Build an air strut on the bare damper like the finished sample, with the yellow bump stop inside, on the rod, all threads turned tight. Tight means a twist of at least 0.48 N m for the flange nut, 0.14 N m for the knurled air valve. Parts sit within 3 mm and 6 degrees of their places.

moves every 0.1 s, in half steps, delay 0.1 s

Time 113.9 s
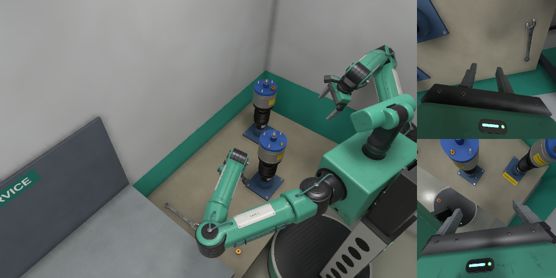C550 R619744489468594512493485599110e695721547 L506813444480596521412492452042e491753347

L491576418509464493500
L499572415509466493500
L502570414508466492500
L507568412505466489500e540484441
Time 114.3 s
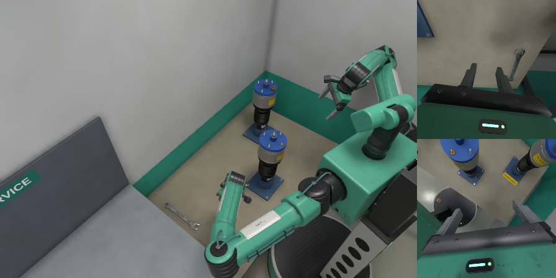C550 R619744489468594512493485599110e695721547 L504829427480595521427500431042e499751330

L514566410503466488500e538488446
L519564408499466487500
L524562406495466485500
L531560405492468484500
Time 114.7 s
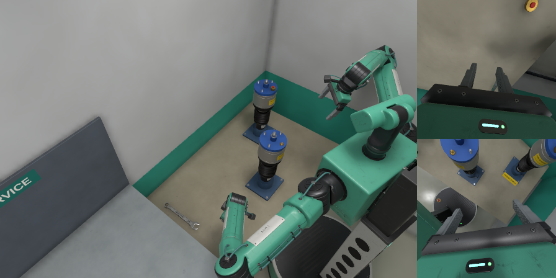C550 R619744489468594512493485599110e695722547 L507844408483597518447507415042e508748318

L536556404490468483500
L539554403486468481500e519490480
L539550408484470482500
L536540424485478485500
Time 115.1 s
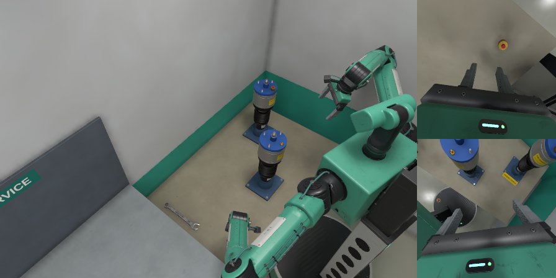C550 R619744489468594512493485599110e695722547 L514857388494600507470505405042e513744313

L530530443488484488500
L519514471
hold
L503498499500500500500
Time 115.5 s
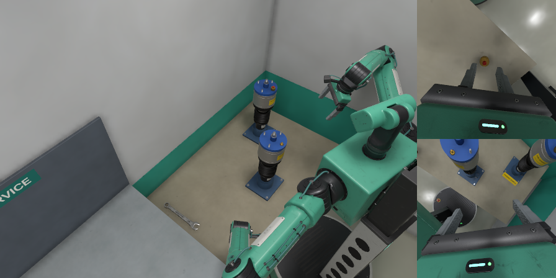C550 R619744489468594512493485599110e695721547 L519862378500600500479500402042e514743312

hold
L502502501
L505516504
L506534507
L506544507
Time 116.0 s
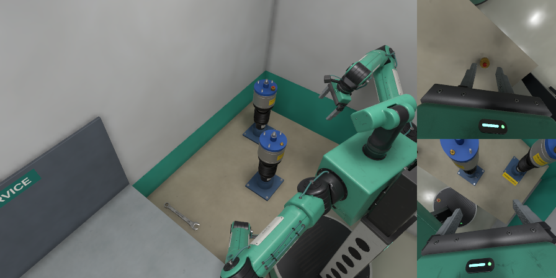C550 R619744489468594512493485599110e695721547 L519865379500600500479500402042e513744313

L506544502
L504534500
L503522499
hold
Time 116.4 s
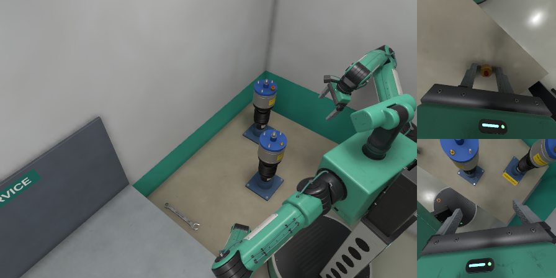C550 R619744489468594512493485599110e695721547 L520873380500600500479500402042e506748320

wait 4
L502498501
hold
hold
L502498501
hold
hold
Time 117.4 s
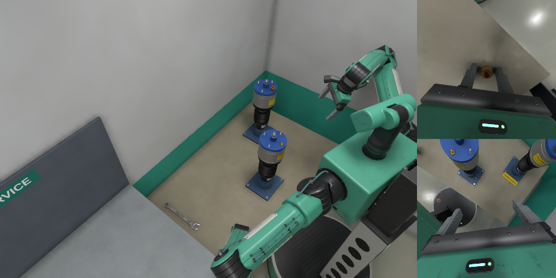C550 R619744489468594512493485599110e695721547 L520874380500600500479500402042e505749321

L500502500
L503506499
hold
hold
L499498497
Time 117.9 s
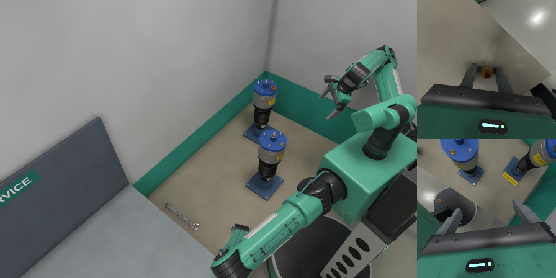C550 R619744489468594512493485599110e695721547 L520874380500600501479501402042e505749321

L497492497
L498490499
hold
hold
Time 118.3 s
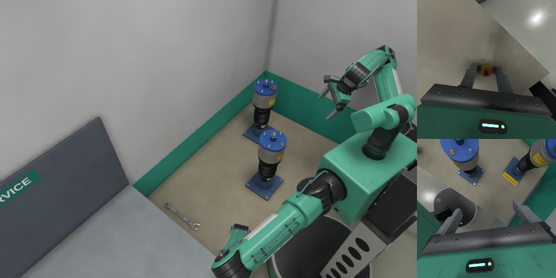C550 R619744489468594512493485599110e695721547 L519873380500600500479500402042e506748321

hold
L503498499500500500468
hold
hold
hold
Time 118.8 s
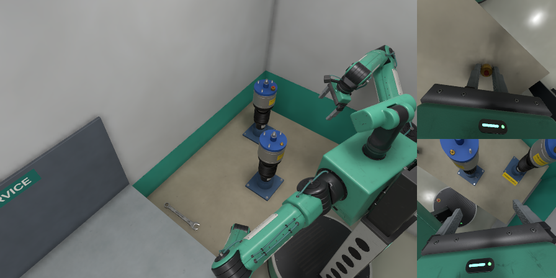C550 R619744489468594512493485599110e695721547 L519873380500600500479500402024e506748321

L500484500
L499460502
L491440516503494503500
L475432539511486511500
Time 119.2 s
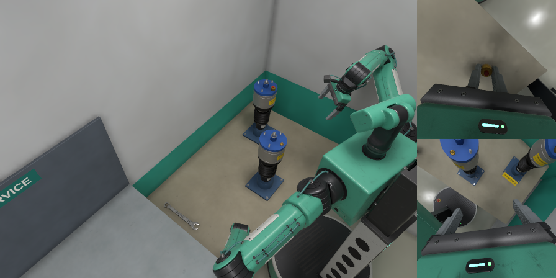C550 R619744489468594512493485599110e695721547 L519871380500600500479500402024e508747318

L461430562516478513500
L456428575518472514500e515504485
L457424582521470513500e511512489
L461420583521468513500
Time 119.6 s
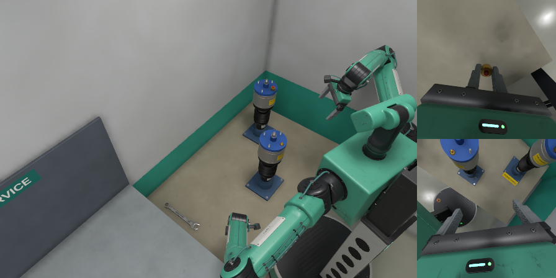C550 R619744489468594512493485599110e695722547 L512855391492599509493508401024e513744313

L468420582518468508500
L474420582517466505500
L481418581514466502500
L486416579512466498500
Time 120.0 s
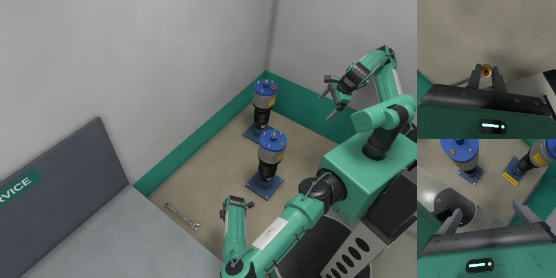C550 R619744489468594512493485599110e695722547 L505841406484597518513520403024e512747314

L493414579510464496500
L502414579509462495500
L511414576509462495500
L517414572509464493500
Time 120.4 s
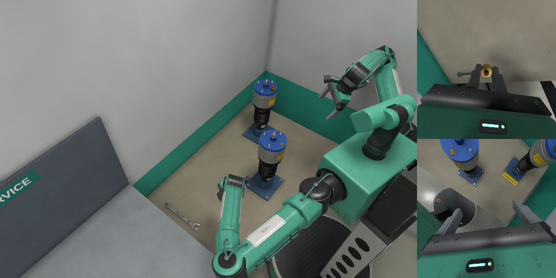C550 R619744489468594512493485599110e695722547 L502821425480596521541528413024e504750324

L527414570508464492500
L537416568508462492500
Re500500500 L547416563508462492500e457484591
L556416558509462493500
